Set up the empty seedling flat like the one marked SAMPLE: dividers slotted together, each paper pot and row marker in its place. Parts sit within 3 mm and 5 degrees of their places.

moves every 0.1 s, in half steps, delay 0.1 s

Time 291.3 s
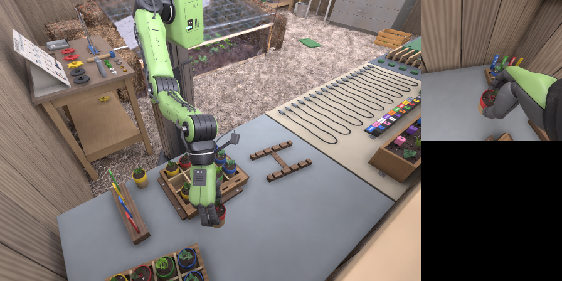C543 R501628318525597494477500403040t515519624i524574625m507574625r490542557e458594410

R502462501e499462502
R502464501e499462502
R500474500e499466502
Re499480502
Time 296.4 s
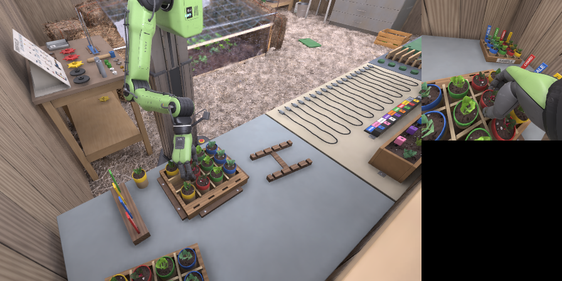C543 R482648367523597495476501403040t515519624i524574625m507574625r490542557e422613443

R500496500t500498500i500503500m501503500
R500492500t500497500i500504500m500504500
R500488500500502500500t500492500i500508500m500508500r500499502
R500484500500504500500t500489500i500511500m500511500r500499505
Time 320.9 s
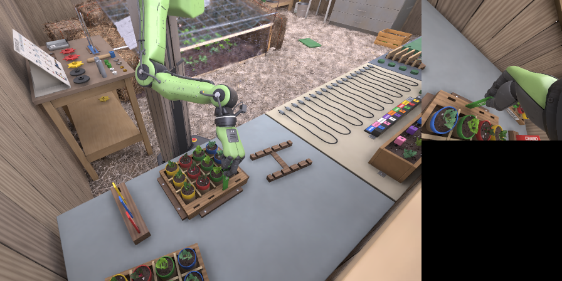C543 R510632353477596483540494409000t514538625i524551626m506555625r490543556e447587422

R501504501
hold
hold
R500500500t505517495
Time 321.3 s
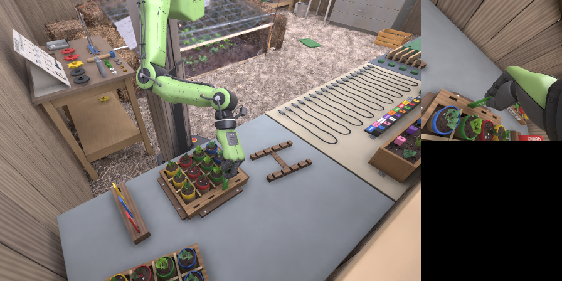C543 R510633353477596483540494409000t514538625i524551626m506555625r490543556e447589422

R500498500t502508498i499499500m500498499
Rt500499500i500501500m500501500
Rt500498500i500502501m500502500
R500494500t500497500i500504501m500503500
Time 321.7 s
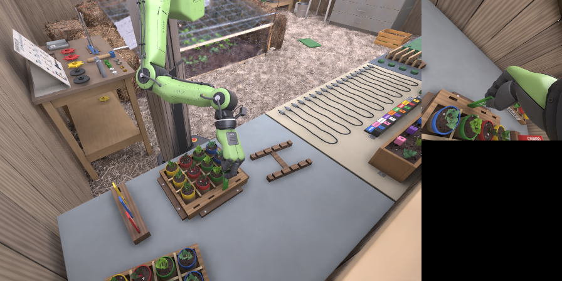C543 R510633353477596483540494409003t514536625i524551626m506556625r490543556e447589422

R500486500499500501500t501497499m500504500
R501476501t501492499i500514500m500509500r500499503
R501472501498500504500t501490500i500516500m500511500r500497506
R501470501498500504500t501493500i500513499m500508500r500497507
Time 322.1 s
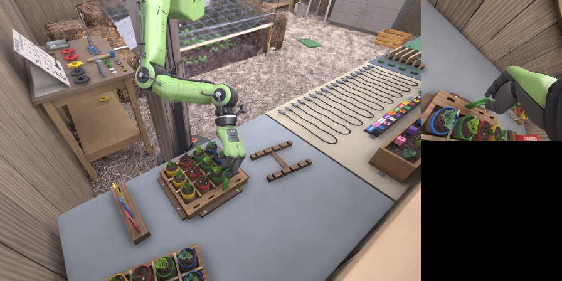C543 R510630353476595482540493409016t514530624i524559627m506563625r490542557e447588421

R501472501i500506499r500499506
R500484500499500501500r500500504
Rr500500503
hold
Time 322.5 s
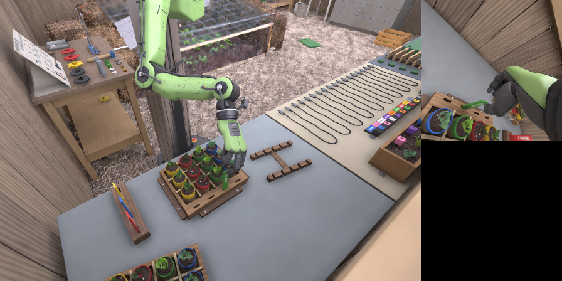C543 R510625353474595481540493409028t515525625i524568626m506569625r490540565e447587420

hold
hold
hold
B500500499
B500500490
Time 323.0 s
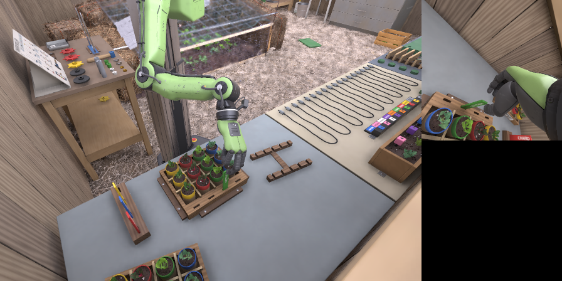C543 R510625353474595481540493409028t515525625i524568626m506569625r490540566e447587420

B500500475
R497498500 B500500465
B500500468
B500500483
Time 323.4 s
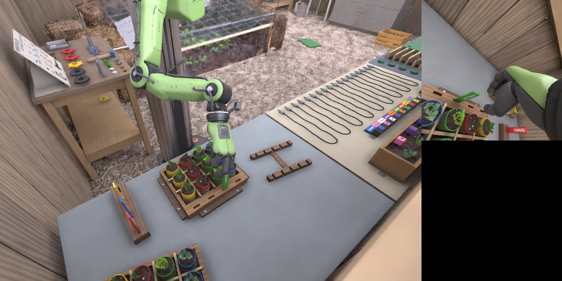C543 R500625350473595483535493406028t515525625i524568626m506569625r490540566e441587421

R504500501
hold
hold
hold
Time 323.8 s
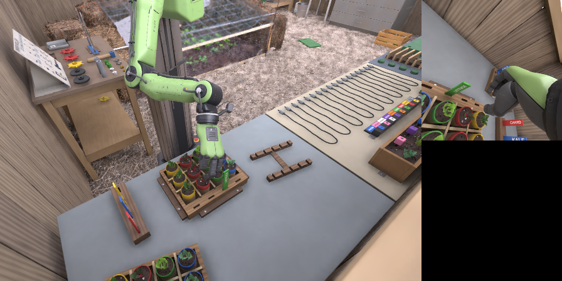C543 R495625349472595484532493405028t515525625i524568626m506569625r490540566e438587421

hold
hold
hold
R490500493501508501500
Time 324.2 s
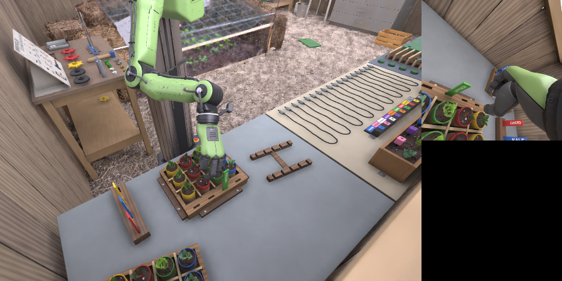C543 R495625349472595484532493406028t515525625i524568626m506569625r490540566e438587421

R474500487504516504500
R454498477507528507500
R432498468509542508500
R412498458509556508500
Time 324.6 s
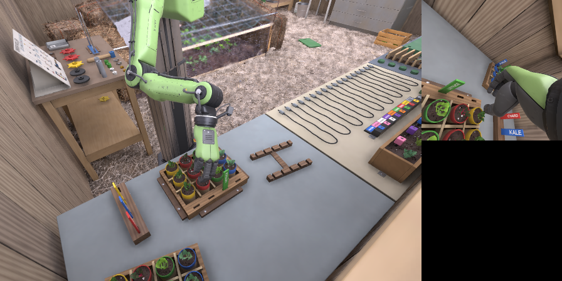C543 R489625347468594490520497402028t515525625i524568626m506569625r490540566e439585419

R394496453508566510500
R384494455505570507500
R379494458499572504500
R379494461494572503500
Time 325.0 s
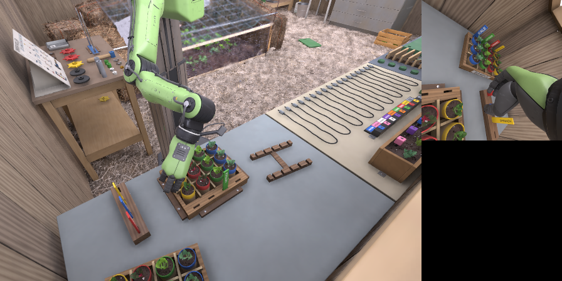C543 R467624338463592512473502404028t515525625i524568626m506569625r490540566e442578412

R381492465492570500500
R397496474487560499500
R414500482486548498500
R440506489489532498500
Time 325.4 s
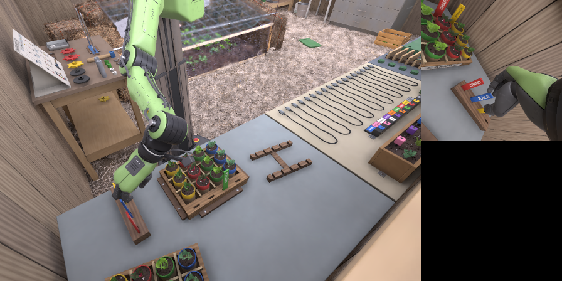C543 R443624330473593524429498429028t515525625i524568626m506569625r490540566e443569405

R464508495491520498500
R483506498494510500500
R494502500
hold
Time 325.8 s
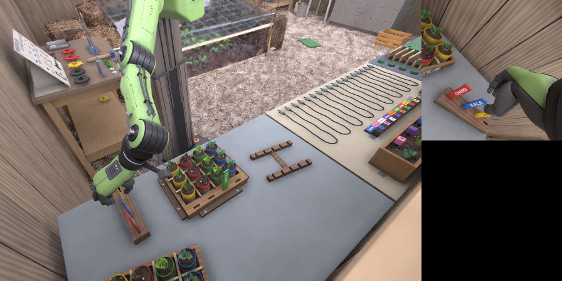C543 R434625329479595522418495443028t515525625i524568626m506569625r490540566e444566403

hold
hold
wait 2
R500508500501498499500t500506500i500495500m500495500
R499518501501494499500
